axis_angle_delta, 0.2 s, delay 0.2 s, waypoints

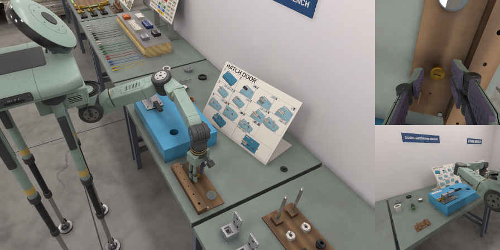R 550 -460 45, 0 0 -100, -97 -25 0, 40. Base. Camera 149 -1147 1042, 34 66 -67, 89 -46 0

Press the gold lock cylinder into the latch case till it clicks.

position: 0.0 0.0 0.0; rotation: -0.20 -0.03 0.98 0.5; gripper: 1.2
base: 0.0 0.0 0.0
